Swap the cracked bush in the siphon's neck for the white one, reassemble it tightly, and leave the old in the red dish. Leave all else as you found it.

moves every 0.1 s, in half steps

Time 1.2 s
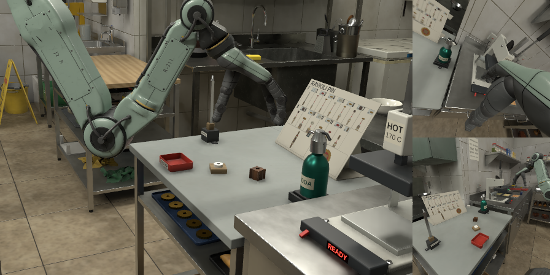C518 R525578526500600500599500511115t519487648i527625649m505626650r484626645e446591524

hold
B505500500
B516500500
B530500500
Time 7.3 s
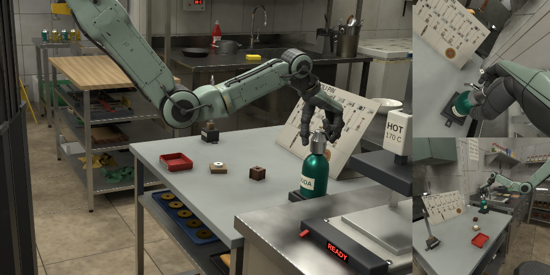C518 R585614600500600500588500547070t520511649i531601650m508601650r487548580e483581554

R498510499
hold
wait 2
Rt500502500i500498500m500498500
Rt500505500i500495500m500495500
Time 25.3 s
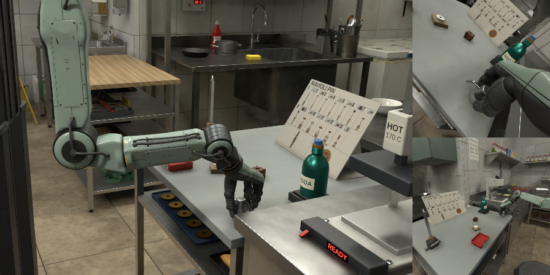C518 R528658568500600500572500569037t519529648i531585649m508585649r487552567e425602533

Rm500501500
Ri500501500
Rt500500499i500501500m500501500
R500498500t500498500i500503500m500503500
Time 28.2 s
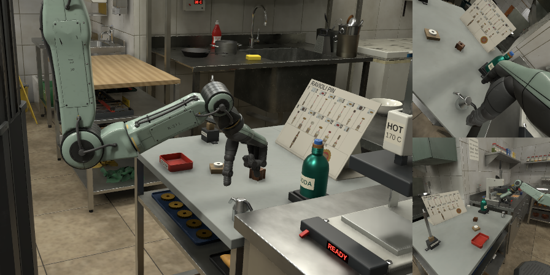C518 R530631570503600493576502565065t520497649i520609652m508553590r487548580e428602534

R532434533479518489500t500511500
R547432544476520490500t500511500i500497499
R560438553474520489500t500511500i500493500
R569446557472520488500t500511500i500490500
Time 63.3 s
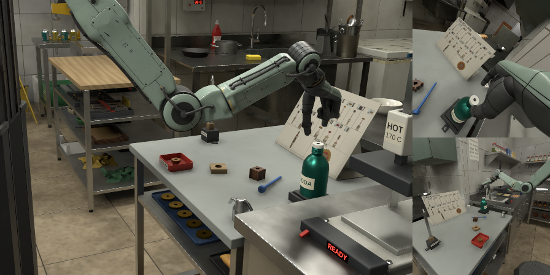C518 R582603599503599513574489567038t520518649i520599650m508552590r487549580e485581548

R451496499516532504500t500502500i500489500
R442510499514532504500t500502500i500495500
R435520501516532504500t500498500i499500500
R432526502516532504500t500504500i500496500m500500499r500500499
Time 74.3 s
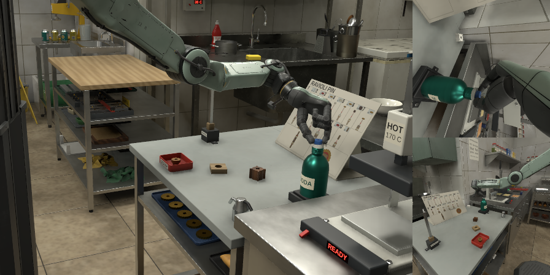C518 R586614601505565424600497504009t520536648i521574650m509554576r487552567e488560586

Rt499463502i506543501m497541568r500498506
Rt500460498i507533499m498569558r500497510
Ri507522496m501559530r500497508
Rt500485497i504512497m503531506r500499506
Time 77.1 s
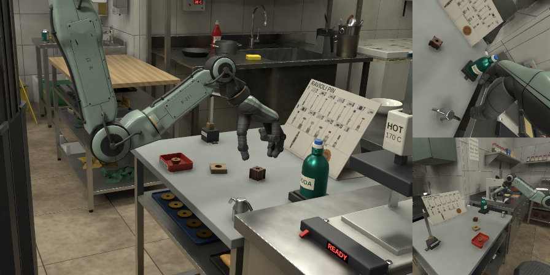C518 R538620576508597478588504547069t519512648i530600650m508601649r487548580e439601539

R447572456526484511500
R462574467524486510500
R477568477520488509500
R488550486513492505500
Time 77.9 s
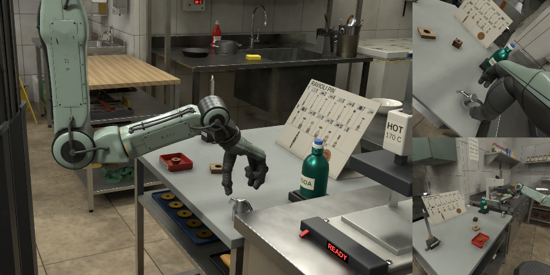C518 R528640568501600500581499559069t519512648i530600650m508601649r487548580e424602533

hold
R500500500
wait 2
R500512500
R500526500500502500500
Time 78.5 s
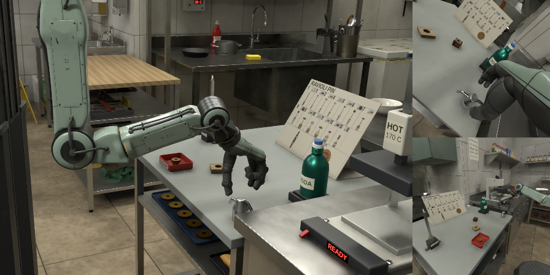C518 R528641568501600500581499559069t519512648i530600650m508601649r487548580e424602533

R500544500500504500500
R501556503500506500500
R499558502
R498554499500502500500
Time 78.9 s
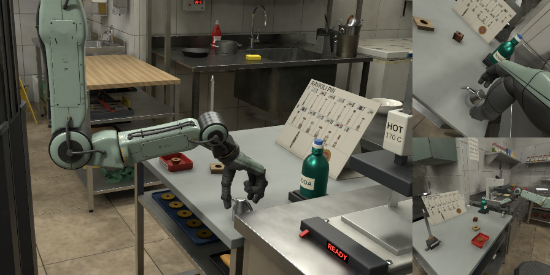C518 R528652569500600500582500557069t519512648i530600650m508601649r487548580e422602532

R498538499500502500500
R500522500
R500510500
hold
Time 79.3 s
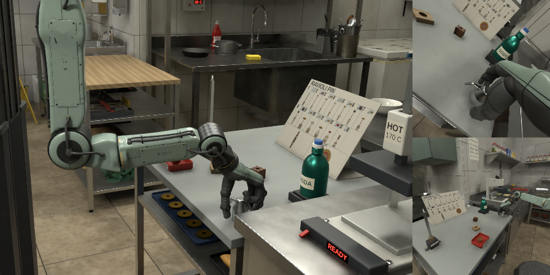C518 R528658569500600500583500556069t519512648i530600650m508601649r487548579e421602532

hold
hold
hold
Rr500500501
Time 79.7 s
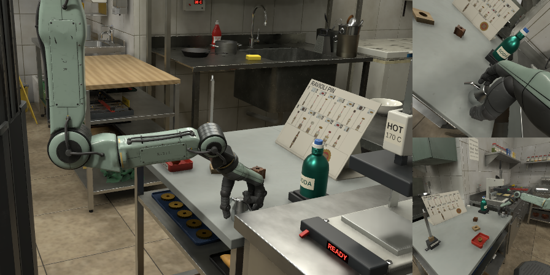C518 R528658569500600500583500556069t519512648i530600650m508601649r487548580e421602532

Rt500503500i500498500m500498500
Rt500507500i500494500m500495500
Rt500510500i500491500m500492500
Rt500511500i500490500m500490500
Rt500510500i500489500m500489500
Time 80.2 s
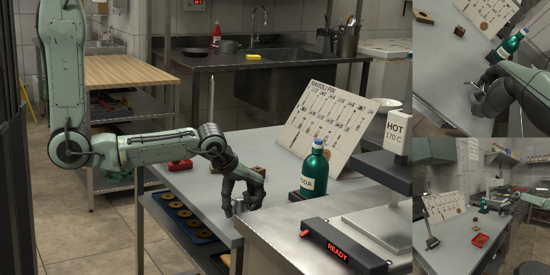C518 R528658569500600500583500556052t520521649i530592650m508593649r487548580e421602532

Rt500509500i500489500m500489500
Rt500508500i500495500m501490500
Rt501508498i500496499m500498499r500500499
Rt503527492i498488496m500492496r500500496
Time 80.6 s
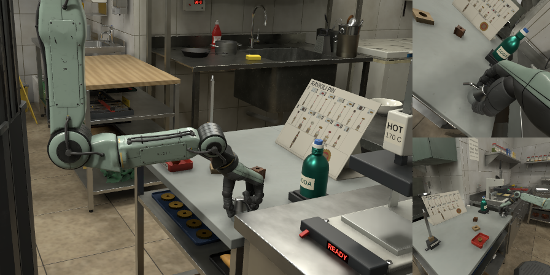C518 R528658569500600500583500556040t519525649i531586650m508584650r487548580e421602532

Rt503534489i498484495m499488494
R500498500t503533489i498482495m499486495r500500496
R500492500t504536487i498478494m499484494r500500496
R500482500t505540484i497476493m500482493
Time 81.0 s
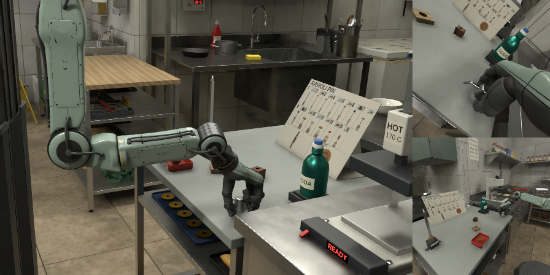C518 R528658569500600500583500556037t519529648i531587650m507584649r487548575e421602532

R502462501t505539485r500500497
R502442501500502500500t504532489i498480495m500486495r500501497
R507424505t504533489i498479495r500501497
R514412508500502500500t504538486i497477494m500483494r500501497
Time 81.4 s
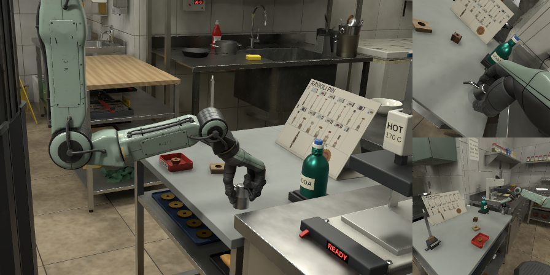C518 R529646569501600500583499555037t519529648i531587650m507584649r487549571e423602532

R526408515500504500500t505542483i497475493m500481493r500501497
R537412524499504502500
R551422533r500502498
R562432537500504500500
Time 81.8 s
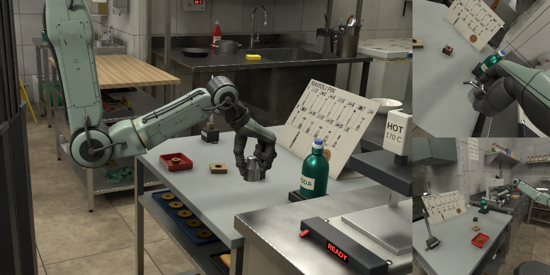C518 R537627574500600500585500553037t519530648i532587650m508584649r487550568e436601536

R570440540
R575444543502502501500
R577446543502504501500
R580450542
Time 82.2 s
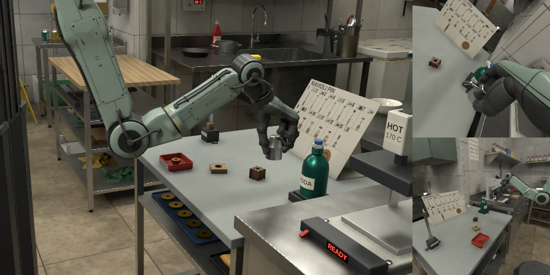C518 R553614583500600500586500551037t519530648i532587650m508584649r487552567e456596542

R582454543501502498500
R584456544501504498500
R582462541t506541483i496474492
R581468540501504498500
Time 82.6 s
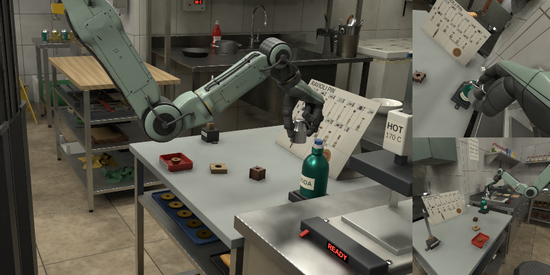C518 R571605593499600500587501549037t520530648i532587650m508584649r487552567e475587550

R572480535
R557490529499502497500
R536500517501502498500
R519504510
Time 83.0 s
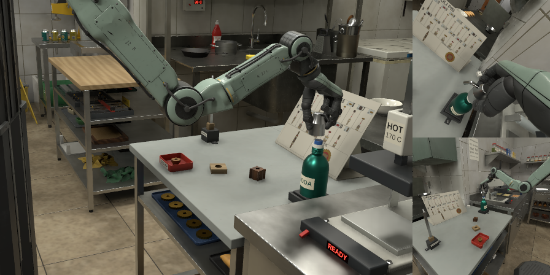C518 R584603599499600500588501547037t520530648i531587650m508584649r487552567e486579554

R507504503501502498500
R502502501
hold
R500500500501500498500
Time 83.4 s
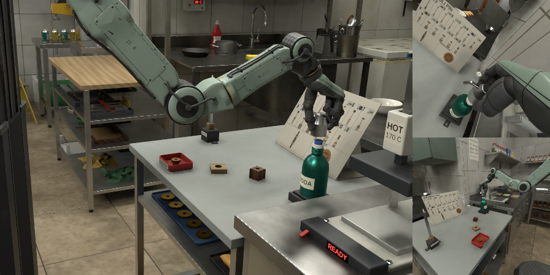C518 R585603600500600500589500546037t520530648i531587650m508584649r487552567e486578555

R501500498
hold
hold
hold
R500504500
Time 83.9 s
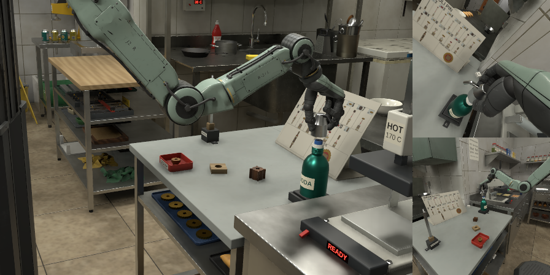C518 R586603600500600500589500546037t520530648i531587650m508584649r487552567e486579555

R499510497
R500518496
R500524494
R500528496
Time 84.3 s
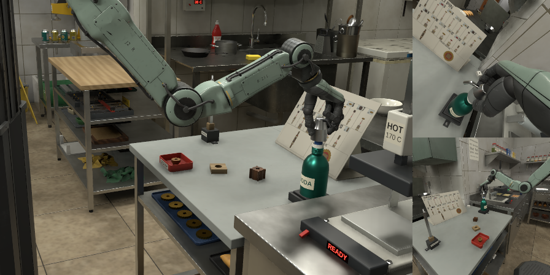C518 R586607599500600500589500546037t520530648i531587650m508584649r487552567e485580554

R499528497
R498524499
R500518500
R500512500
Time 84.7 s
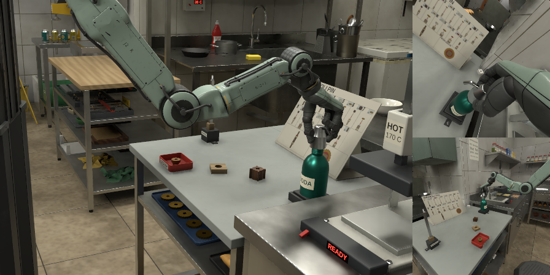C518 R586612599500600500589500546037t520530648i531587650m508584649r487552567e483581553

R500508500500502500500
R500502500500516500500
R498502499500534500500
R497502501500552500500
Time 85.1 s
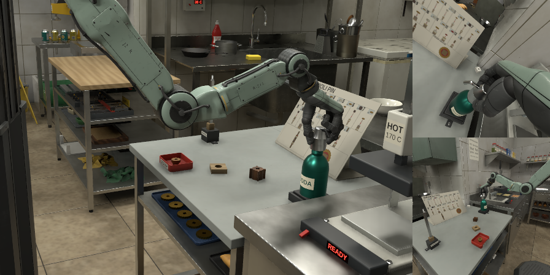C518 R586613598501600501594499534037t520530648i531587650m508584649r487552567e482582554

R499502502497566501500
R500502500497570501500
R500502500500570500500
R502502501500560500500
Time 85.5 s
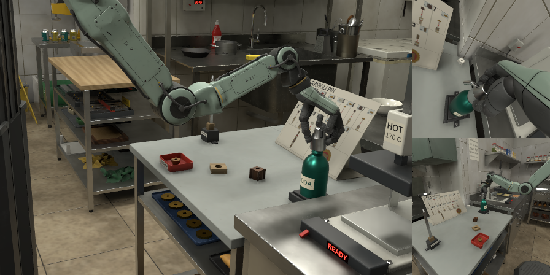C518 R585613599500600501599500484037t520529648i531586650m508584649r487552567e481580561

R503500499497546501500
R503500499497528501500
hold
hold
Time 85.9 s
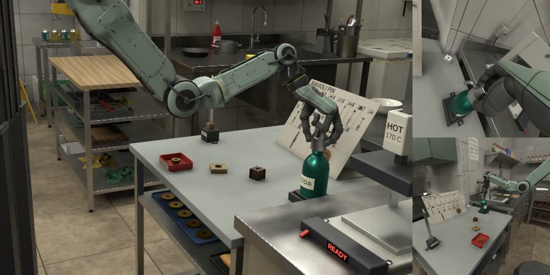C518 R586613599500600500592500462037t520529648i531586650m508584649r486552567e483577565

R501502498t504536488i497478494m500485495
Rt501516496i498490498m500494498
Rt500499500i500501500m499500500
Rm500501500
Ri500501500
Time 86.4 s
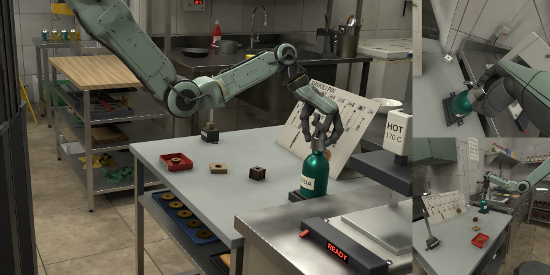C518 R586613599500600500593500462040t520527648i531587650m507584649r487552567e483577565

Rt500501500i500501500m500501500
Rt500499500i500502500m500503500
Rt500495500i500506500m500506500r500499502
Rt499490500i500509500m501510501r500499506
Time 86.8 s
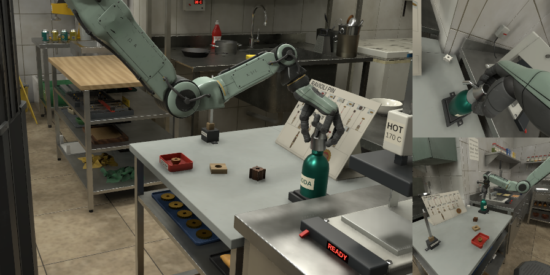C518 R586614598500600500592500462048t520523648i531592650m508589649r487551568e483577565

Rt499487500i500511500m501512501r500499507
Rt500488500i499511500m500513500r500499507
Rt500490500i499511500m500512500r500499506
Rt500490500i500511500m500511500r500498505
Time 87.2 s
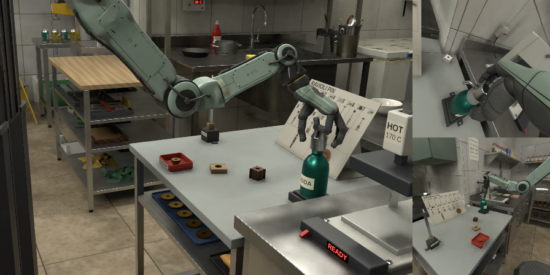C518 R586614598500600500593500462074t520510648i531604650m508603649r487550576e483577565

Rt500490500i500511500m500511500
Rt500491500i500508500m500508500
Ri500504500m500504500
Ri500499500
hold
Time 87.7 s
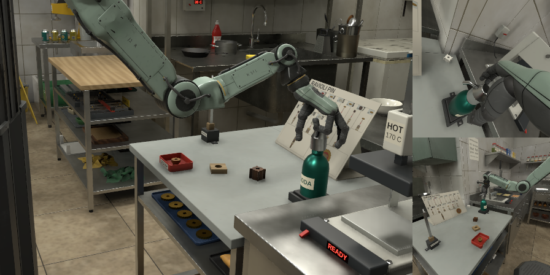C518 R586614598500600500593500462097t519499648i531615650m508614650r487548579e483577565

R499500502
R509494515500496500500
R524488530500490500500
R542484535500486500500
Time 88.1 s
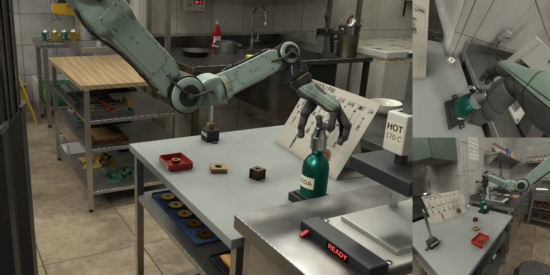C518 R589612603500600500594500467096t519498648i531614650m508614650r487548579e485575567

R556480532500484500500
R568484520500484500500
R575492508501486498500
R570498484503486499500
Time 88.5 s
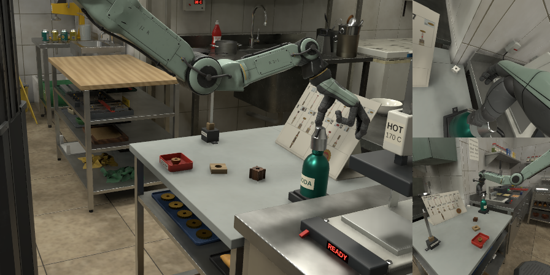C518 R604609607500600499598500478098t519497648i531614650m508614650r487548579e496563570

R560500460503484499500
R537500442501484498500t500502501
R510500430501486498500t500503501
R480500433501486498500t499503501
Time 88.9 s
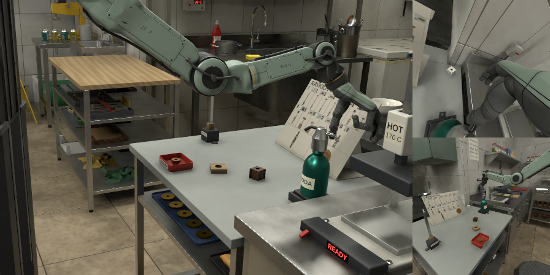C518 R610609594500600500599500489096t521499649i531614650m508614650r487548579e500562563

R456502445501486498500
R437504469500484500500
R425502497499484502500t497499499
R428502526499486502500t498498499
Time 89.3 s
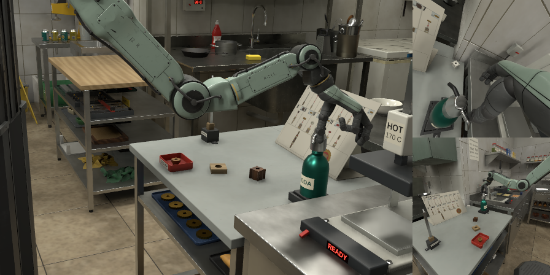C518 R596610589501600500600499501093t519502649i531614650m508614650r487548579e489575556

R437504552499486502500
R462502571499484502500t500496499
R487502581499484502500t501497500
R517500579502486501500
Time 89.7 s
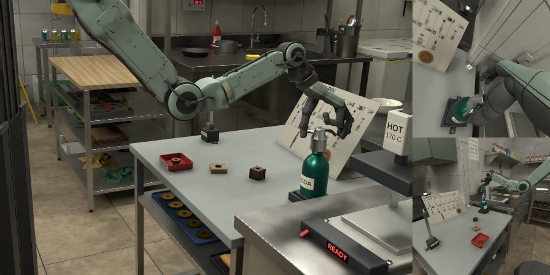C518 R590610605500600499599500513097t517497648i531614650m508614650r487548579e485578561

R540502569502486501500t502499500
R560500547500486500500
R571498521500486500500t503501500
R571498491503486499500t502502501
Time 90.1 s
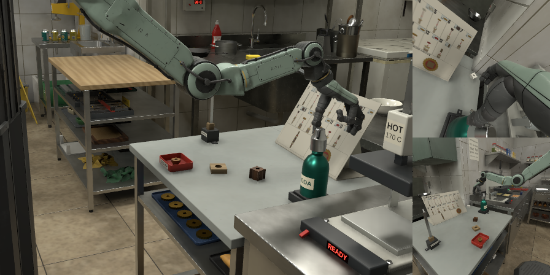C518 R601610614499600499598501522099t519496648i531614650m508614650r487548579e496565566

R563498464503486499500t502503501
R540500441501486498500t500504501
R516500431502486496500
R486502431501484498500
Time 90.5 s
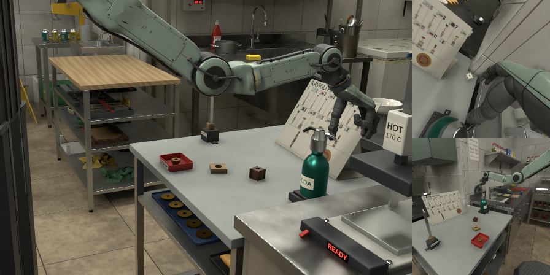C518 R609610602500600500594500534095t522500649i531614650m508614650r487548579e502561560

R458500439500484500500t497501500
R436502462500486500500
R425502488500486500500t497499499
R425502518499484502500t498498499
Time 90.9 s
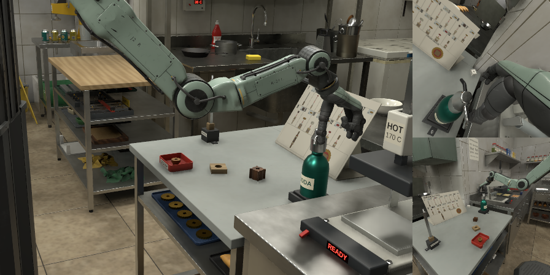C518 R596610595501600500589499545093t518501649i531614650m508614650r487548579e492574553

R431502545499484502500t499497499
R451504566499486502500t501497500
R476502579501486503500
R506500578501486503500t502498500
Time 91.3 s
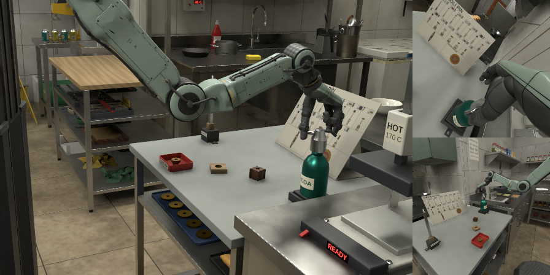C518 R587611610500600500584500555097t517497648i531614650m508614650r487548579e487577557

R531500572500486500500t503500500
R548500551500486500500
R558500527500486500500t503502500
R561498504503488499500t502503501
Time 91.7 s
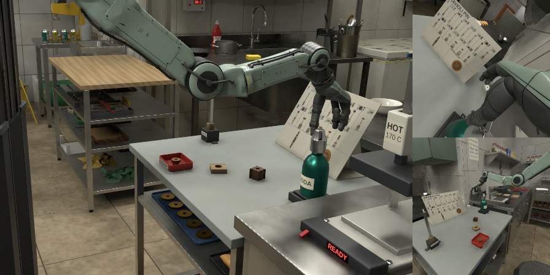C518 R598611620500600499577501564098t521496648i531614650m508614650r487548579e497565564

R561498478503488499500
R550500454501486498500t499503501
R529500436501486498500
R504500430501486498500t497502500
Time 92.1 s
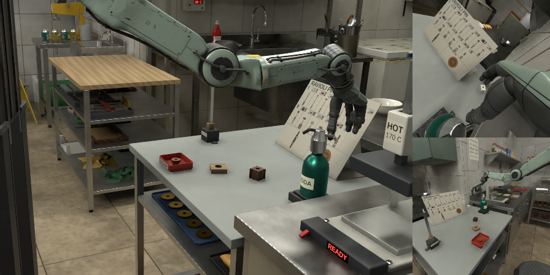C518 R606611612500600500571500570095t522500649i531614650m508614650r487548579e506555560

R474500433500484500500
R446502447500484500500t497499499
R428502470500486500500
R419502496499486502500t498496499
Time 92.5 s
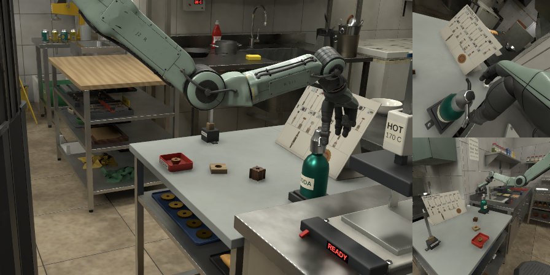C518 R594611600501600500562499579094t518501649i531613650m508614650r487548579e499568552

R422502526499484502500
R435504546499484502500t501497500
R457502556499486502500t502498500
R476502553501486503500t503499500
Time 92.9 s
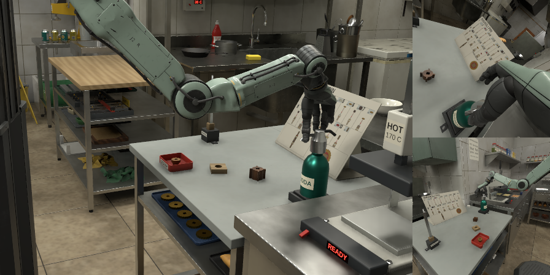C518 R582611610501600500552499585098t517497648i531614650m508614650r487548579e491575554

R489500541501486503500
R495502517499488502500t503501501
R495506487t502502501
R499508461
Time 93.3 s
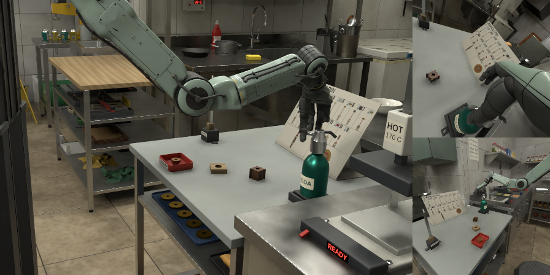C518 R581613611500600499546500589097t520498649i531614650m508614650r487548579e492573556

R510512441502500501500t500501500
R519514441
R523512455
R519506475t499500500
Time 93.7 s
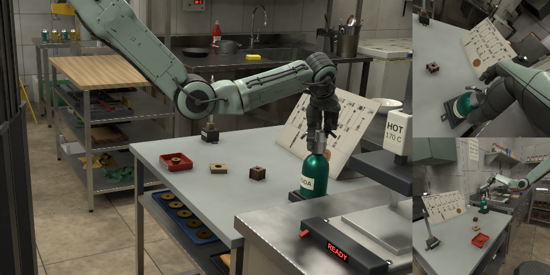C518 R585615600500600500546500589096t520498649i531614650m508614650r487548579e493574550

R508502492
R503500499r500500501
hold
hold
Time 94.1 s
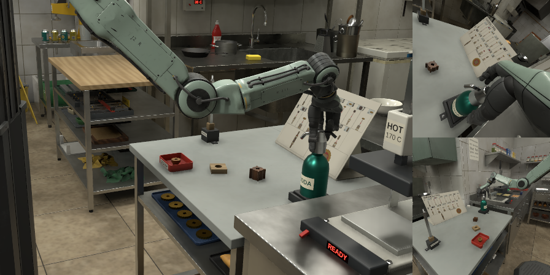C518 R585615600500600500546500589096t519498649i531614650m508614650r487548580e494573550

Rt500502500i500497500m500497500
Rt500506500i500493500m500493500
Rt500509500i500491500m500490500
Rt500511500i500490500m500489500
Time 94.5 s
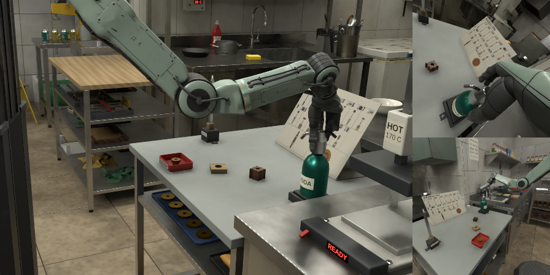C518 R586615600500600500546500589081t520505649i531606650m508606650r487548580e494573550

Rt500511500i500489500m500489500
Rt500510500i500489500m500489500
Rt500510500i500489500m500489500
Rt500509500i500489500m500489500
